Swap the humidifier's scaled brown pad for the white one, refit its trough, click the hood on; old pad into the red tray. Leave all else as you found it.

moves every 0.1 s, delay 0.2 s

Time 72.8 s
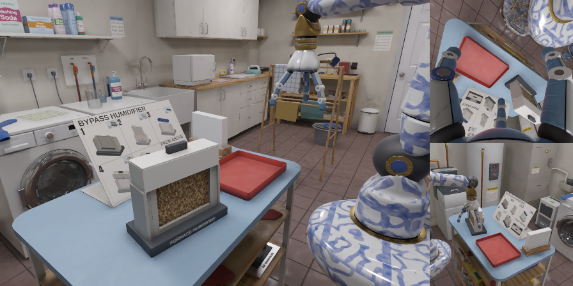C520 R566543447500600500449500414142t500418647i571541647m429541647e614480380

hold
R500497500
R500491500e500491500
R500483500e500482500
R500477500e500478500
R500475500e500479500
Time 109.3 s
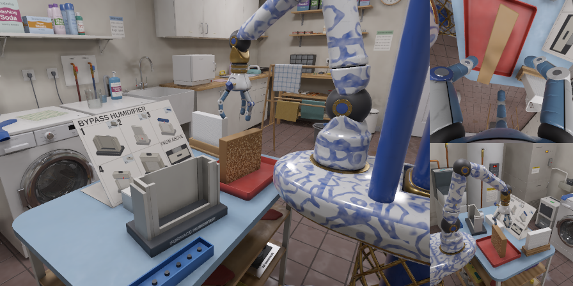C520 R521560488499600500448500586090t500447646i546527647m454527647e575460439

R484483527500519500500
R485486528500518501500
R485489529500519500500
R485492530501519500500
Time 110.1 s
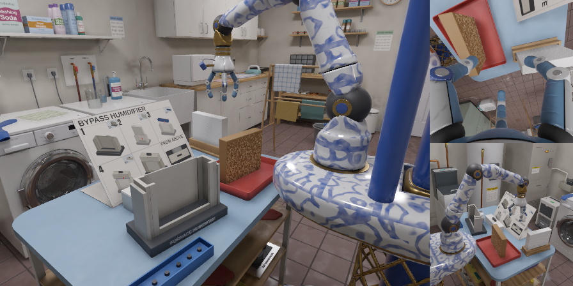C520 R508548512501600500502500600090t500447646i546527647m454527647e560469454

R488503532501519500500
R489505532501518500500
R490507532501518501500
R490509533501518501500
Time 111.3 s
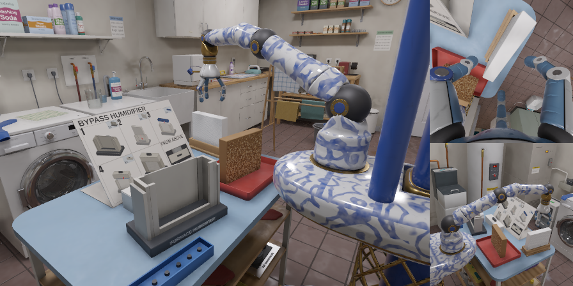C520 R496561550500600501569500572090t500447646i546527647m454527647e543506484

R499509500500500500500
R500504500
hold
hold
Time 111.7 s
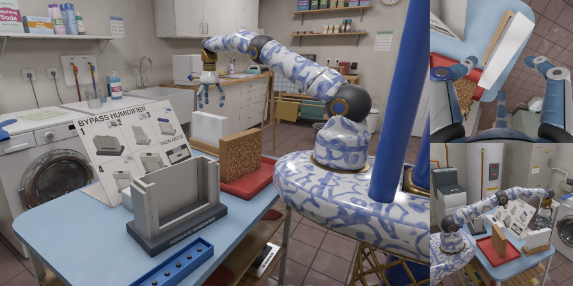C520 R496566551500600501570500572090t500447646i546527647m454527647e542507484

hold
hold
R500508500
R501517500
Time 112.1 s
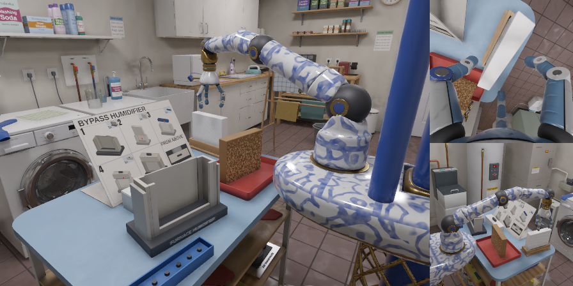C520 R496566551500600501570500572090t500447646i546527647m454527647e542506484

R501525500499501499500
R501528500
R500524500500500500500
R500517499
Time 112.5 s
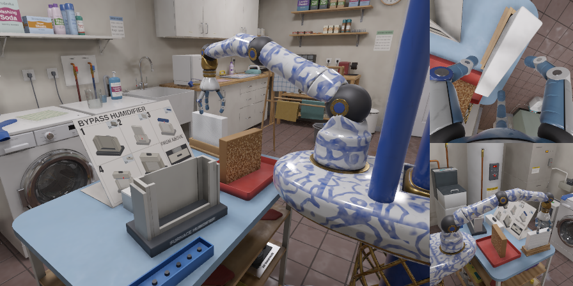C520 R496576551501600500570500571090t500447646i546527647m454527647e541508484

R500508500
R500503500
hold
hold
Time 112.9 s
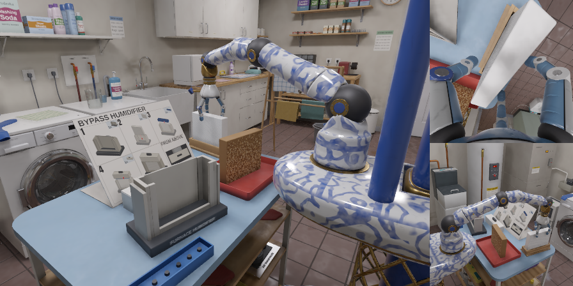C520 R496581551500600500570500571090t500447646i546527647m454527647e541509484

Rt500512500i492495500m508495500
Rt500523500i484490500m517490500
Rm515491500
hold
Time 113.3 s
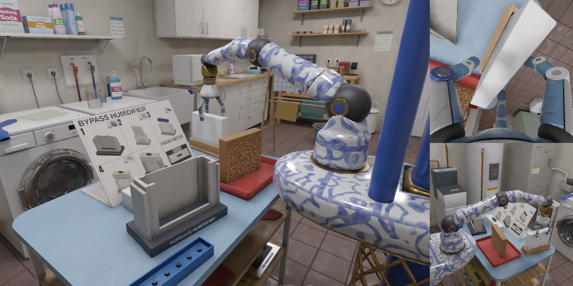C520 R496581551500600500570500571064t500463647i536521647m464521647e541508484

Rt500506500i495497499m505497499
Rt500508499i494495498m507495498
Rt500511498i492493497m508493498
Rt500513496i491491496m509491497
Rt500515495i491490496m509490497
Rt500517494i491488496m509488496
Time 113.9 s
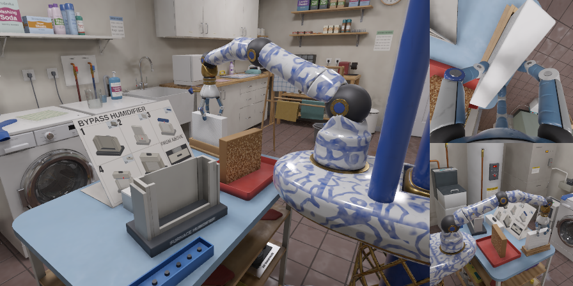C520 R496581551500600500570500571051t500468647i529518646m471518647e541508484

Rt500518493i491487497m508487496
hold
R500498500
R500491500
R500482500
R501473500
R501467498
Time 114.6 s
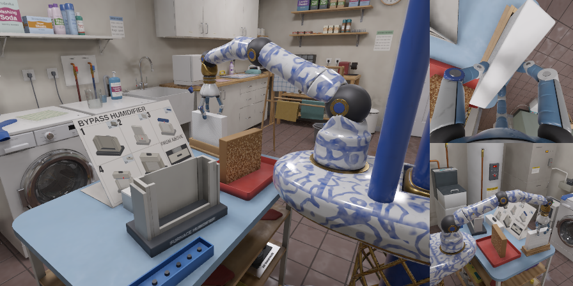C520 R496577551500600500570500571051t500468647i529518647m471518647e541508484

R501463491
R501463481
R501465469
R500467461
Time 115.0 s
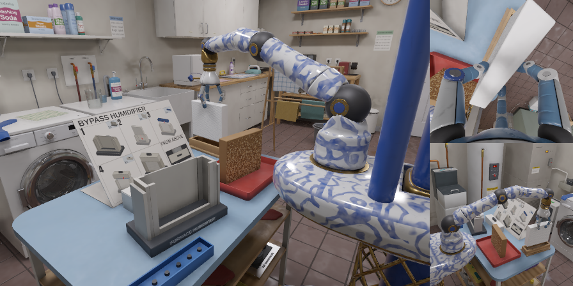C520 R496562547500600500570500571051t500468647i529518647m471518647e543500480

R500470456500497500500
R500474453499494500500
R500476452499489499500
R499478451500485499500
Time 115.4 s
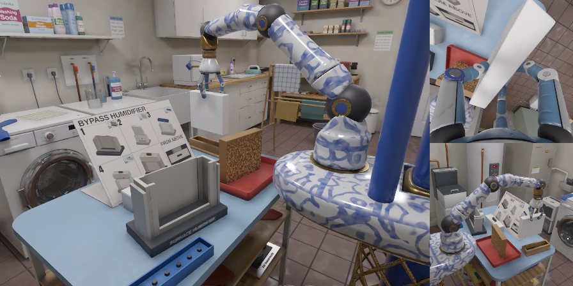C520 R496549529499600500567500574051t500468647i529518647m471518647e547482465

R498480450500483499500
R499481449499482499500
R498482450499481499500
R497482450499481500500
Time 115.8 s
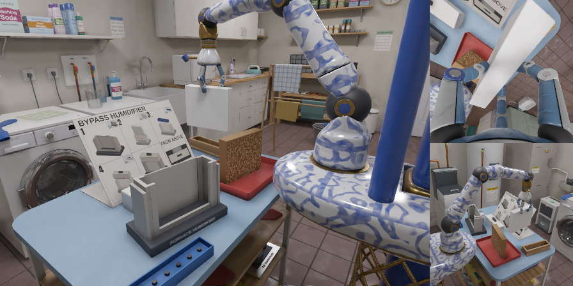C520 R496541508500600501547499588051t500468647i529518647m471518647e554471451

R496484449499481500500
R496485449499481499500
R495485449499482499500
R494486449499482500500
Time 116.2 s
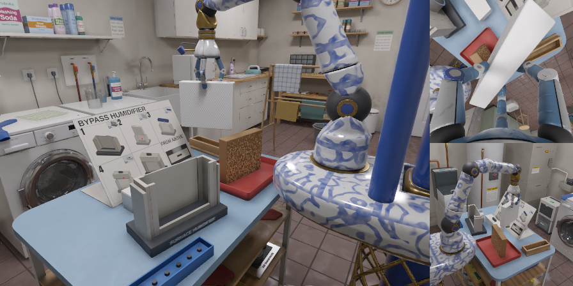C520 R494534486500600501521499598051t500468647i529518647m471518647e562464440

R494487448499481500500
R494488449499481500500
R493489449500482500500
R491490449500482499500
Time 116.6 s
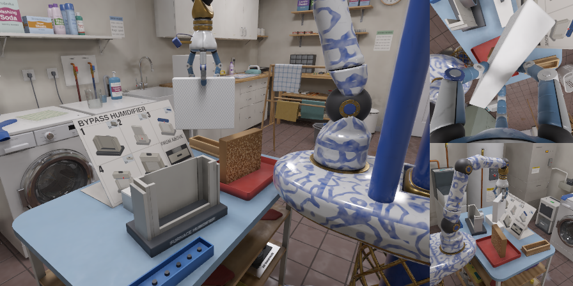C520 R492528464500600500493500600051t500468647i529518647m471518647e568461433

R490491449499482499500
R489493449499482500500
R489494449499482500500
R487496449499481500500
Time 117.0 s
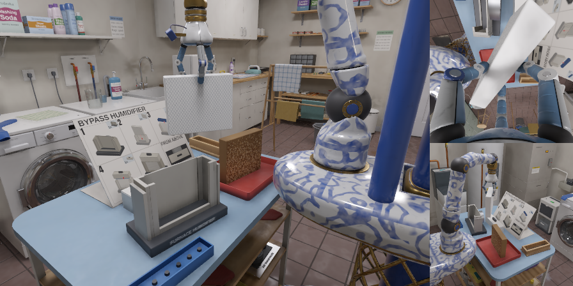C520 R487525441500600501466499594051t500468647i529518647m471518647e568461429

R484499450499482500500
R483503451499483500500
R482509456499486500500
R482514462499489500500
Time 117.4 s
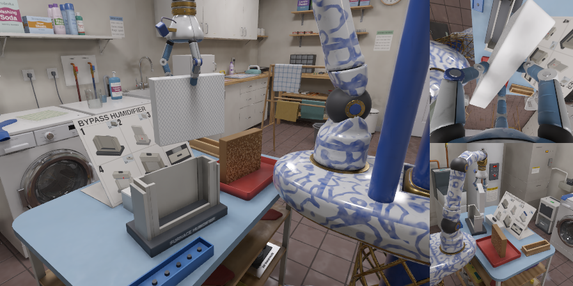C520 R481524419501600500443500582051t500468647i529518647m471518647e562463426

R486520475499494501500
R491523488500497501500
R497519496
R499513499
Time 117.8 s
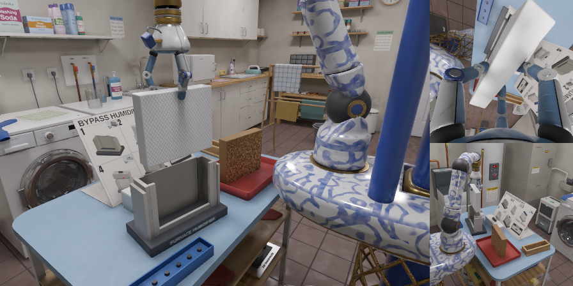C520 R475534407501600501433500575051t500468647i529518647m471518647e555466423

R500506500
hold
hold
R501499501
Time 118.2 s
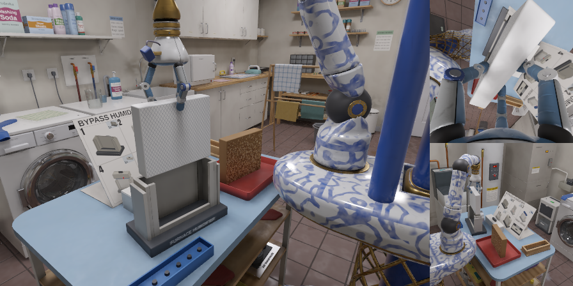C520 R475536407500600500434500575051t500468647i529518647m471518647e554466423

hold
R500501502499499500500
R500504502
R500505502499499500500
R500505500
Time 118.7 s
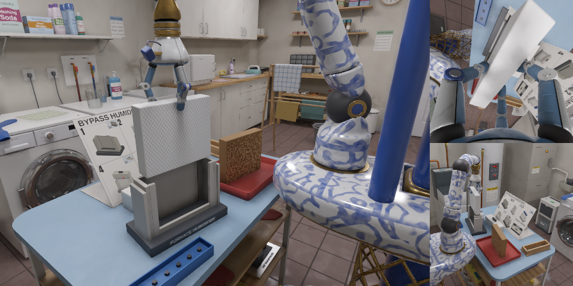C520 R475537408500600500433500574051t500468647i529518647m471518647e554466424

R500505500
R501505500
R501505500
R500504500
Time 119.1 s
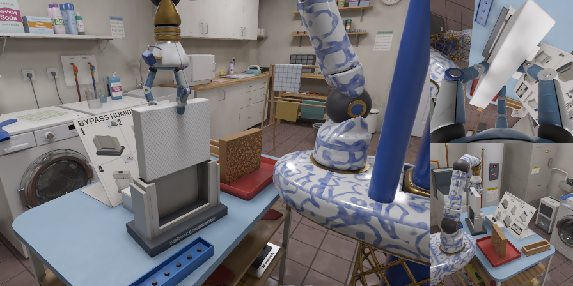C520 R475540408500600499432501574051t500468647i529518647m471518647e554466424

R500505500
R500505500
hold
hold
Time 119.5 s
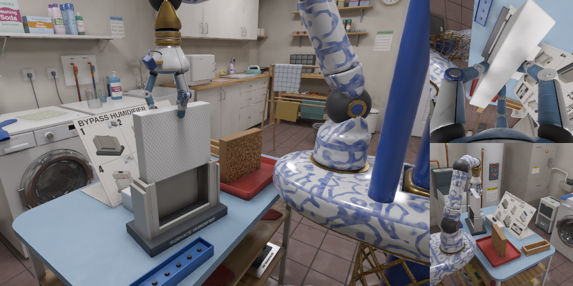C520 R475542408500600499433501574051t500468647i529518647m471518647e554466424

hold
R500506501
R500514501
R500522500
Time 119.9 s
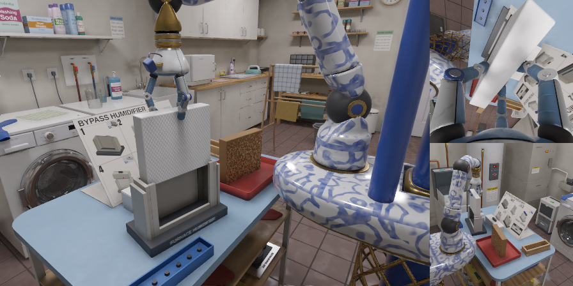C520 R475544408500600499433501574051t500468647i529518647m471518647e554466424

R500527500
R500533500
R500538500
R500538500
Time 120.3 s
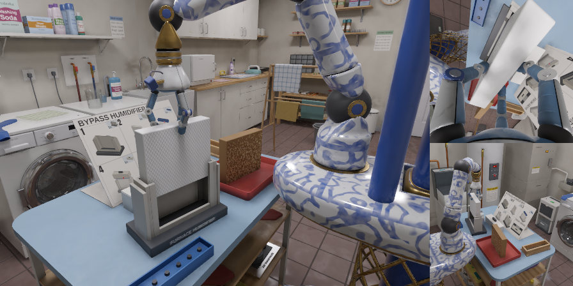C520 R475555408501600499433501574051t500468647i529518647m471518647e551468424

R501535500
R501529500
R500523500
R500516500
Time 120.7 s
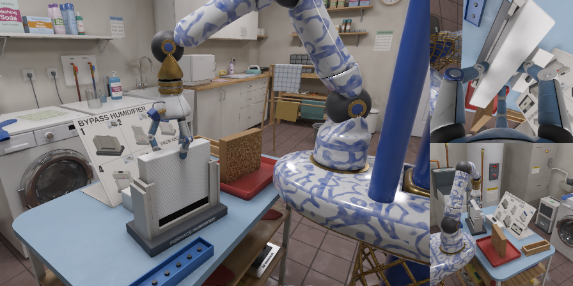C520 R475570408501600499433501574051t500468647i529518647m471518647e546471424

R500510500
R501505500
R500501500
hold
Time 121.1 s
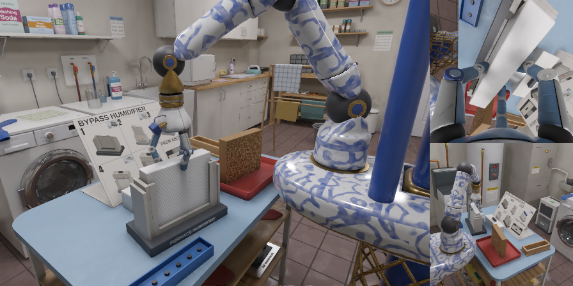C520 R475576408500600499432501574051t500468647i528518647m471518647e544472423

hold
R500499500t500501500i500499500m500499500
Rt500501500i499500500m501500500
Rt500499500i501500500m499500500
R500499500i501500500m499500500
Rt500499500i502500500m498500500
Rt500498500i503501500m497501500
Rt500491499i509503499m491504499
Rt500486499i512505500m488506500
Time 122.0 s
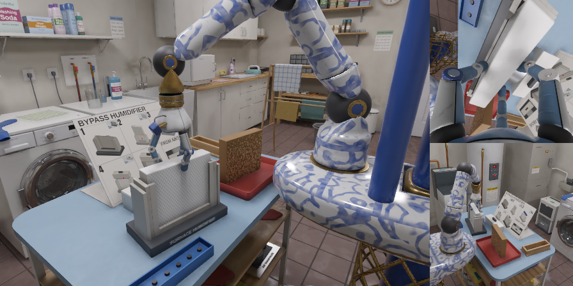C520 R475575408500600499432501574057t500464647i530520647m469519647e544472423

Rt500484499i515507500m485508500
Rt500488500
R500497500m494503500
R500489500
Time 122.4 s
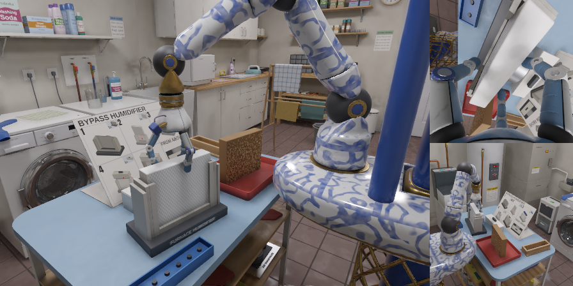C520 R475575408500600499432501574089t500447647i545526647m454527647e544472423

R501481500
R501476499
R501474493
R501476481
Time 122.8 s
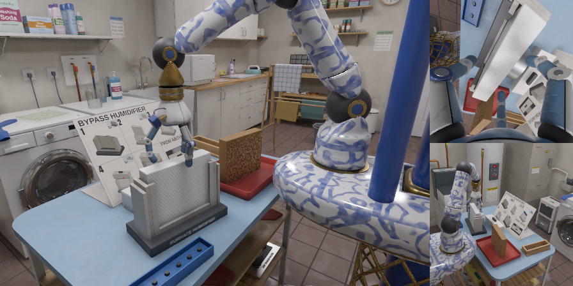C520 R475568408500600499432501574094t500445647i547527647m452528647e547470424

R502484469
R503497460
R503510455
R502521455500499500500
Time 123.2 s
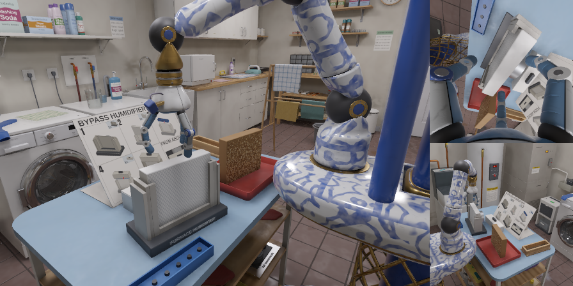C520 R476562396500600499433501574094t500445647i547527647m452528647e548470419

R501529459500498500500e482513485
R500535462500497501500e480516485
R499538467500497501500
R500541470500497500500
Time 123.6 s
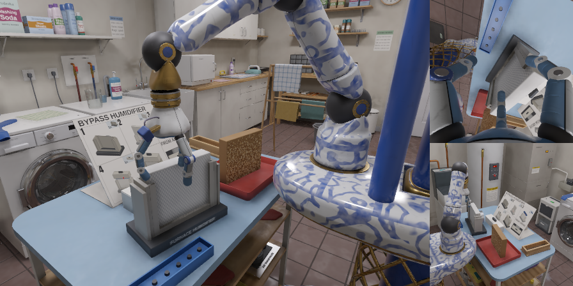C520 R476573378500600500431500572094t500445647i547527647m452528647e541475412

R500541475499497500500
R499539479499498501500
R499535484
R499529490
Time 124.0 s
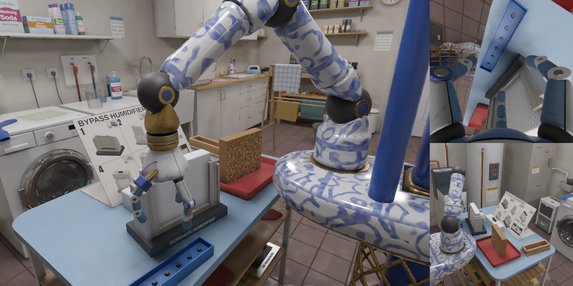C520 R476591366501600500428500569094t500445647i547527647m452528647e533485404

R499522495
R500517498
R500512500
R500507501
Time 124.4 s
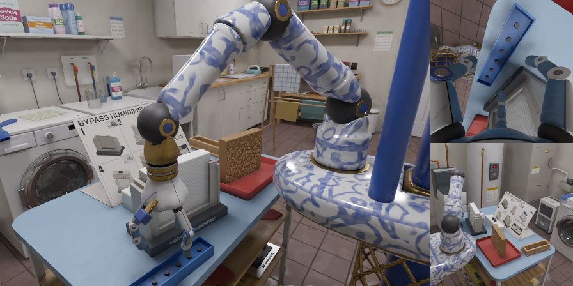C520 R476602363500600500428500569094t500445647i547527647m452528647e529490401

R500503500
hold
hold
hold
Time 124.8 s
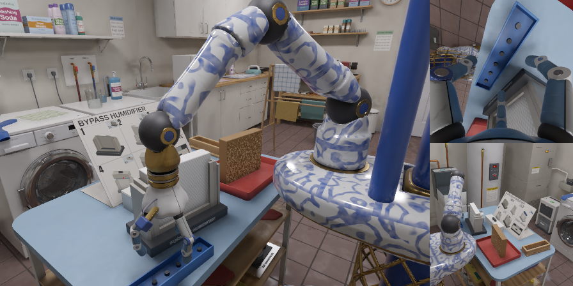C520 R476604363500600500428500569094t500445647i547527647m452528647e528491401

R500508500
R499518500
R499525500500499500500
R500528500
R500524500
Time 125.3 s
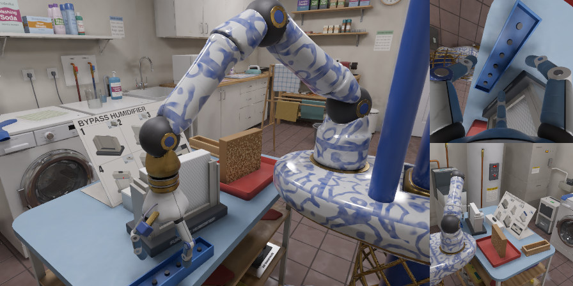C520 R475609363500600500428500569094t500445647i547527647m452528647e526495399

R500517500
R500508500
hold
hold
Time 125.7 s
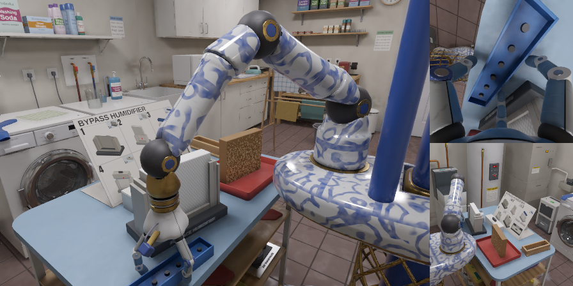C520 R475618363500600500427500569094t500445647i547527647m452528647e524500398

hold
hold
Rt500518500i487492500m514492500
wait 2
Ri494497499
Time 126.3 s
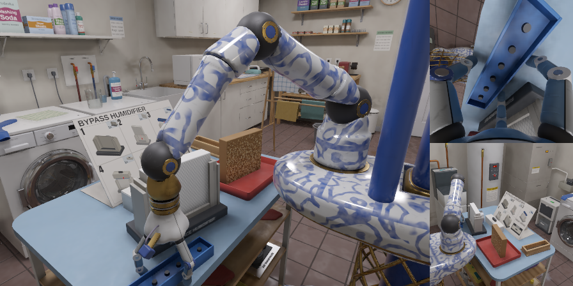C520 R475618363500600500427500569079t500454647i542524647m458524647e524499398

Rt500507499i493495499m505495499
Rt500510497i491493498m507493498
Rt500513496i491492497m508492497
Rt500515496i491491497m508491497
Rt500517496i492489497m508490497
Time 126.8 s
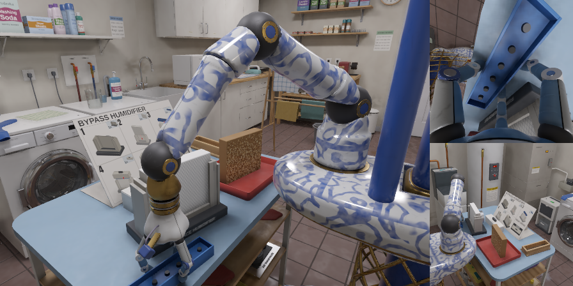C520 R475618363500600500427500569064t500460647i534521647m465521647e524499398

Rt500519495i493488497m508489497
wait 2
R501492500
R501483500
R500477501
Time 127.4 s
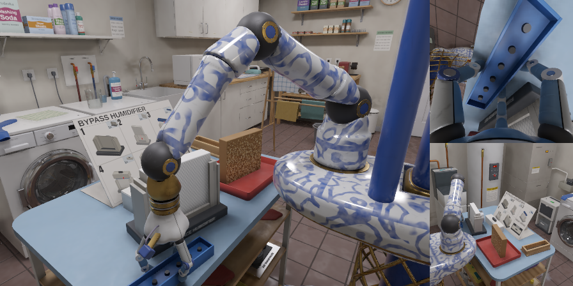C520 R475617363500600500427500569063t500460647i533521646m466521646e524499398

R500475501
R501476503
R502475506
R503471511
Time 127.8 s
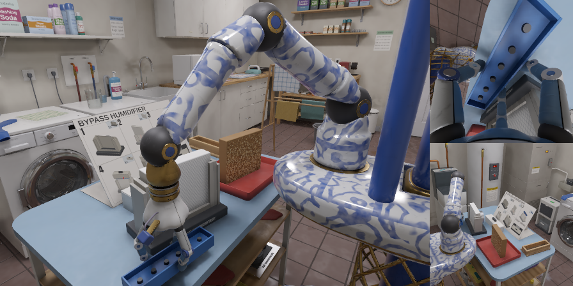C520 R475608363500600500427500569063t500460647i533521646m466521646e527492400

R504465516
R504459520
R504456523
R504456526500502499500
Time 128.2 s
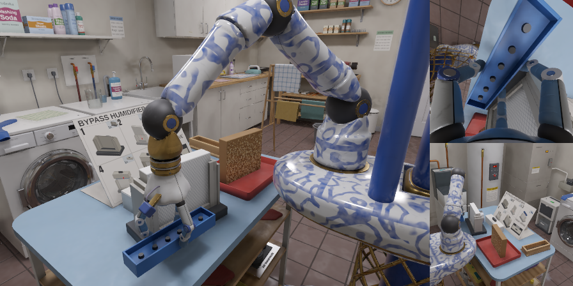C520 R477592370499600499427500569063t500460647i533521646m466521646e534483406

R503456529500503499500
R502457532501504499500
R501460535501505499500
R499465538
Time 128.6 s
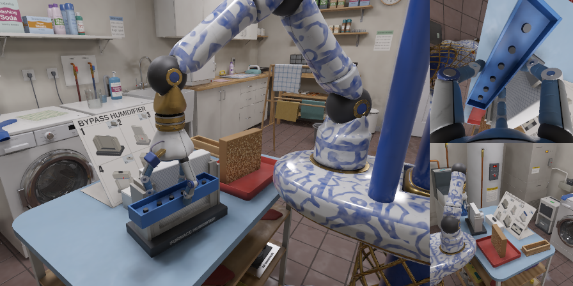C520 R478576380500600499429500571063t500460647i533521646m466521646e544473414

R496471541500502500500
R494481541
R493492538
R492503528
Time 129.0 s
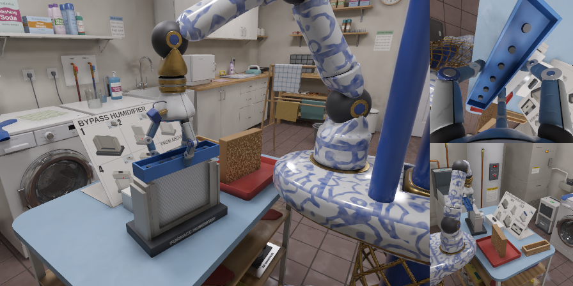C520 R477562397499600499433500574063t500460647i533521646m466521646e550468421

R493510519
R496512510
R499511504
hold
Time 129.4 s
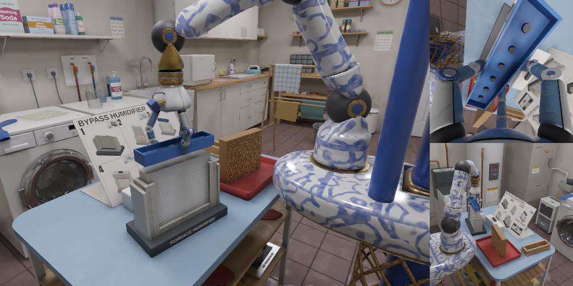C520 R474564408500600499433500574063t500460647i533521646m466521646e548469424

hold
R501500500
hold
hold
